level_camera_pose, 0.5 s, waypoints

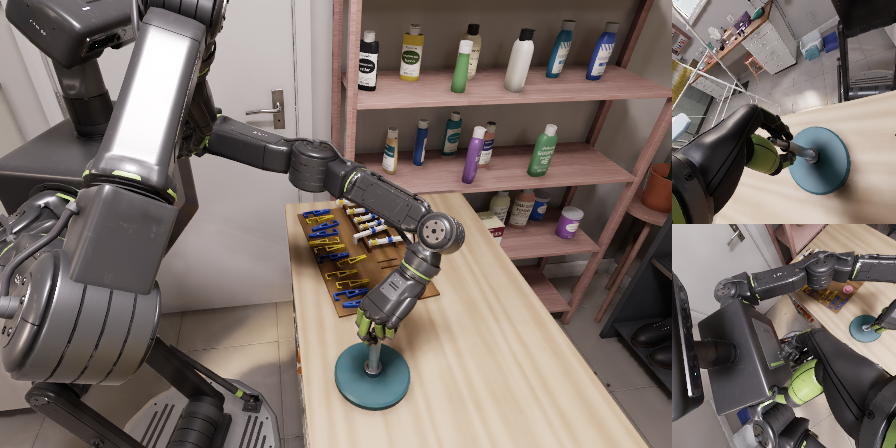R -247 231 541, -82 57 12, 51 60 62, 49, tips 15 15 124, 21 79 125, 4 79 125, -12 80 122, -27 82 110. L 87 622 518, 0 100 0, 83 0 56, 15, tips 15 -30 125, 24 -61 125, 6 -60 126, -10 -42 56, -22 -41 51. Base. Camera 759, 1 59 81, 100 -2 0
R438558385418557512551560562049t500500500i500500500m500500500r500500500l500500500 L522655379500600500583500556015t500500500i500500500m500500500r500500500l500500500 B500500500

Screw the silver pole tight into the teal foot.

R438558385418557512551560562050 L522655379500600501532499595028t500505500i500492500m500492500r500502506l501503505
